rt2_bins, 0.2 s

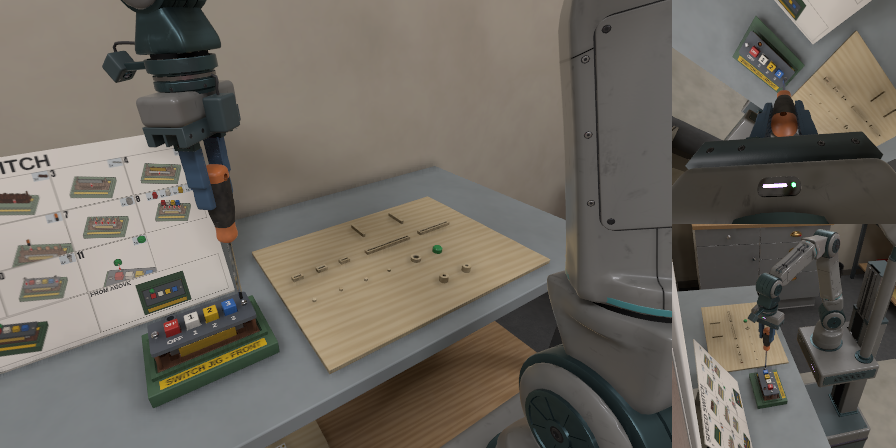R 439 221 1094, -2 -2 -100, 72 -69 0, 31. Camera 14 280 1270, 77 -41 -49, -49 -87 -4

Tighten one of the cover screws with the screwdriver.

0 126 128 127 128 128 212 205
